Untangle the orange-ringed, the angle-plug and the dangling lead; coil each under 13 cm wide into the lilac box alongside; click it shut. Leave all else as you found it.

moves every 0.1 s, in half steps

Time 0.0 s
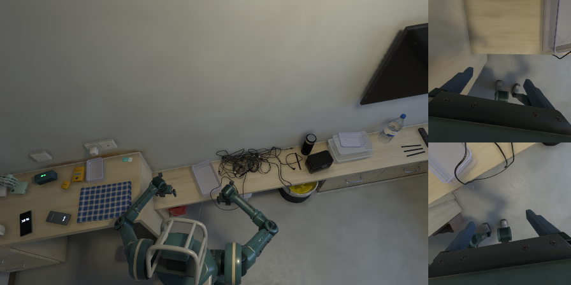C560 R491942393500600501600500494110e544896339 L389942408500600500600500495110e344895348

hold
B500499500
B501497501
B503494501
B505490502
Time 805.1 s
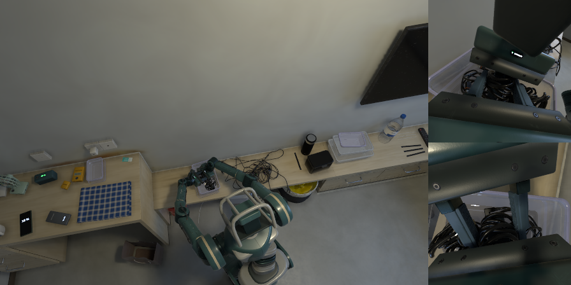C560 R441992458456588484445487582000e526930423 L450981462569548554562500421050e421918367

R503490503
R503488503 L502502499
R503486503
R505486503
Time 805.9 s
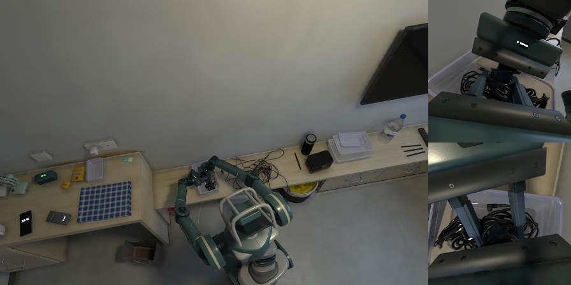C560 R443988458456588484445487582000e529930425 L450980462569547554562500421050e422918367

R505486503
hold
hold
hold
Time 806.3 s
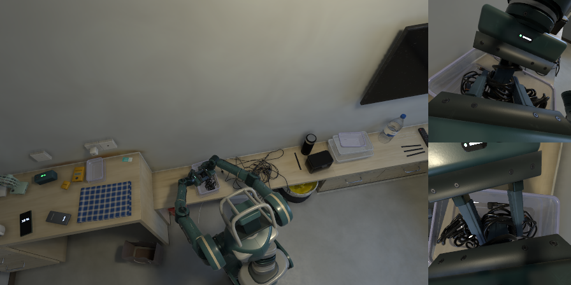C560 R444986458456588484445487582000e530930425 L450980462569547554562500421050e422918367

R502494500
R503490503
R505488503
R505488503
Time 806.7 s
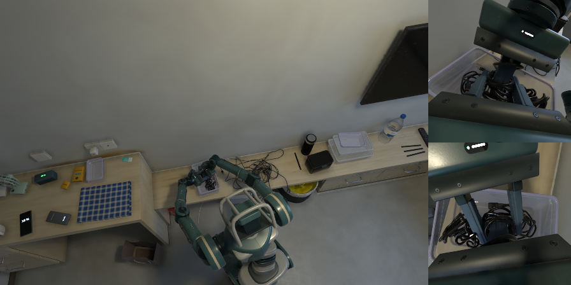C560 R445985459456588484444487582000e531930426 L450980462569547554562500421050e422918367

R505486503 L499506496500500500496
R505488503 L499506496500500500509
R505488503 L499506496498500501495
R505486503 L499506498498500501500
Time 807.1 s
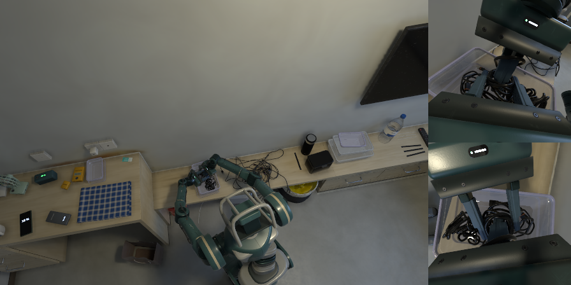C560 R446983459456588484444487582000e533930426 L450981462569547554562500421050e421918367

R505486503e510494509
R505488503e510494509
R505486503
R505486503 L499506498
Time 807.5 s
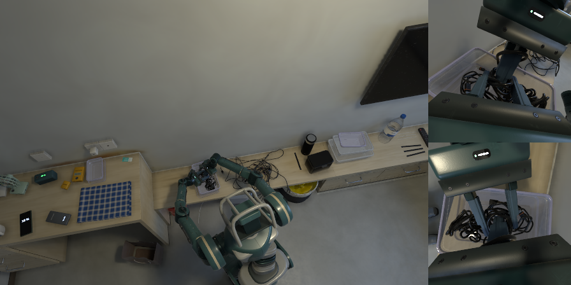C560 R447981459456588484444487582000e534930428 L450980462570547554561500421045e422918367

R507484504 L499506498500500502490
L497506497498500501490
L495508497498498501505
hold
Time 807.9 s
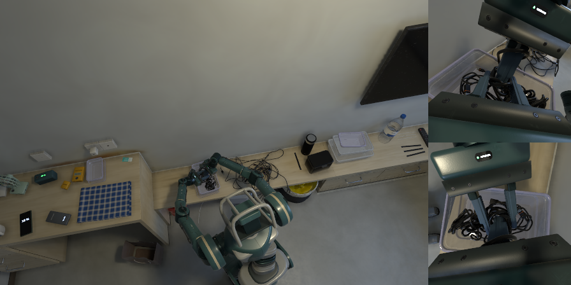C560 R447980459456588484444487582000e535929428 L451980462570547554561500421042e422917367

L495510495
L499506498500500500497
hold
hold
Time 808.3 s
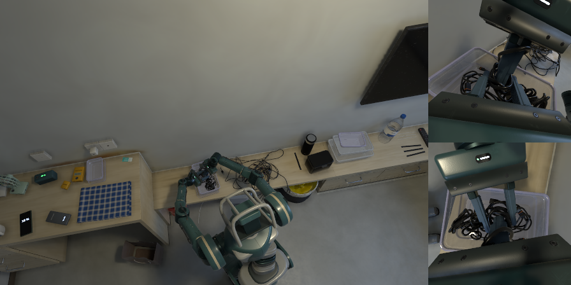C560 R447979460456588484445487582000e536929428 L450981462569547555562500421044e422918367

R500500500 L500500500500500500500
hold
hold
hold
hold
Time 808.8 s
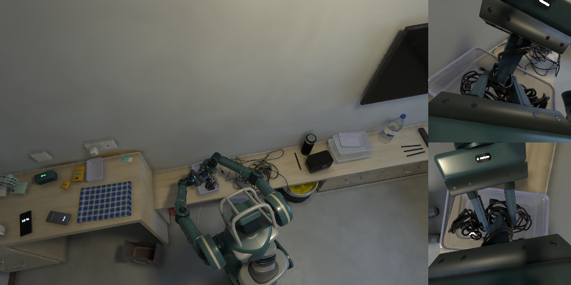C560 R447979460456588484445487582000e536929428 L450981462570547555562500421044e422918367

L500500500500500500497
R502496500 L500500500500500500495
R504492501
R505490503 L500502500500500500490
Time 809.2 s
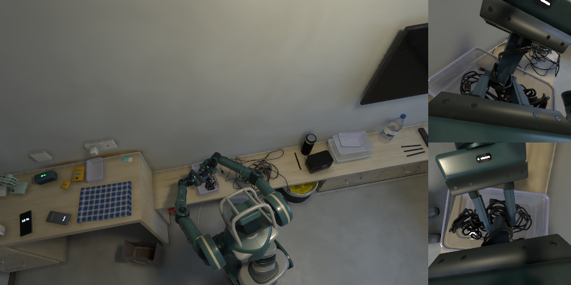C560 R448979460456588484444487582000e536929429 L450980462570546555561500421041e422918367

R505488503
R505486505 L498504500500500502504
hold
hold
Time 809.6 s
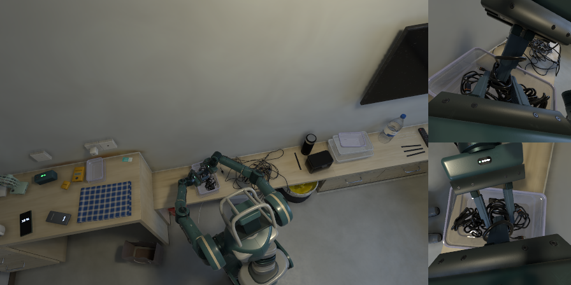C560 R449977460456588485445487582000e537929429 L450981462570547554561501421042e422918367

hold
R506488501 L500500500
R511478505
R513472505
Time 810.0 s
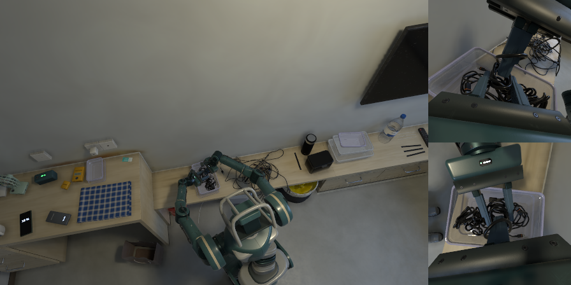C560 R450974461456588484445487582000e538929430 L450981462570547554561501421042e422918367

R513472505
R513472505
R515472506
R515474506
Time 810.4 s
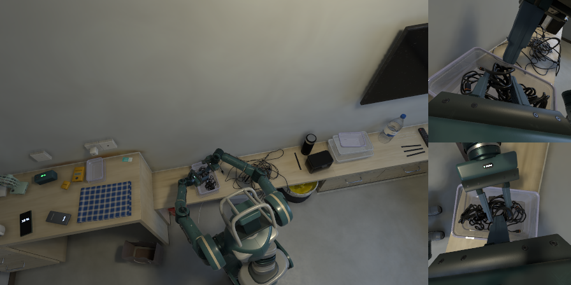C560 R453969462456588485445487582000e541927432 L450981462570547554561501421042e422918367

R514474503
R514474503
R513474505
R507484504
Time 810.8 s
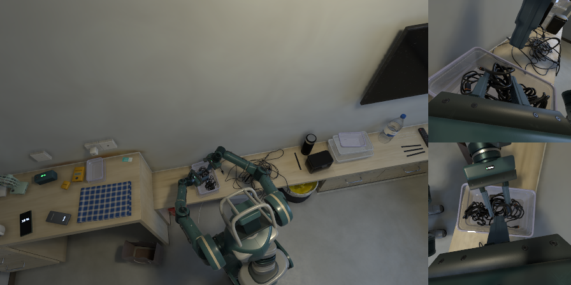C560 R455964463456588485445487582000e544926433 L450981462570547554561501421042e422918367

R502494500
hold
hold
R506494499497504503500 L500504502494500509500
R515488497497508505500 L499508504488500516500
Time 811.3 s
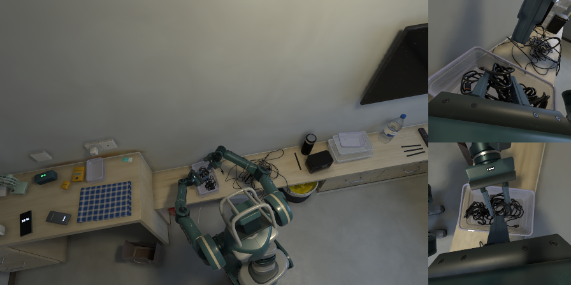C560 R456962463455588484445487583000e545926433 L450981462569549554561501421042e422917368

R519484498496512507500 L501508504483500519500
R517486498494512507500 L500510502483498521500
R517484498494512507500 L500510502483498521500
R517486498494510507500 L499510504485500521500
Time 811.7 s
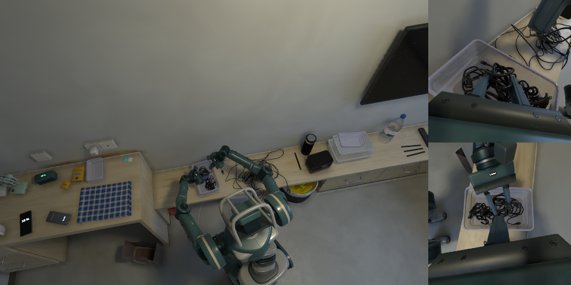C560 R460959462449585485453487587000e551929433 L450983463560564547562500421042e424911371

R517486498494510507500 L499510504485500521500
R517484498496510507500 L499510504485500521500
R517484498496512507500 L499508504483498519500e527492517
R519486498494512507500 L499508504483498519500e529500515
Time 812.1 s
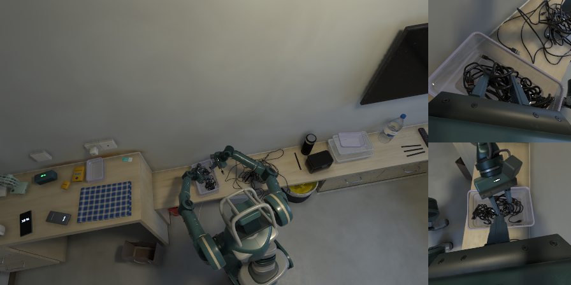C560 R464955462444582487461487591000e557931433 L450985464550577540562500422042e429908375

R517488498494510507500 L498508501483498521500e533502516
R516486500494510507500 L498508501485500519500e539504516
R511490498 L498504501491500512500e528504511
L500504500
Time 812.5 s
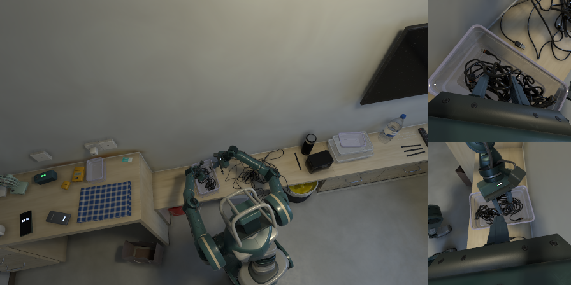C560 R467953462440579488468490594000e562932432 L449986464539586532563500422042e436909378

hold
hold
hold
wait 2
R500502500 L500502500
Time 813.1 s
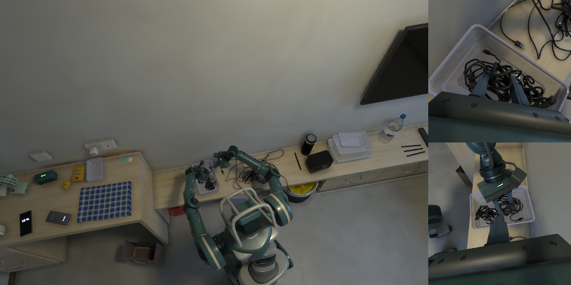C560 R467953462440579488468490594000e562932432 L449986464539586532563500422041e436909378

R500504500 L500504500
R500506500e501506502 L500506500e500506500
R500506500e501506502 L500506500e498506500
R500506500e501508502 L500506500e498506500
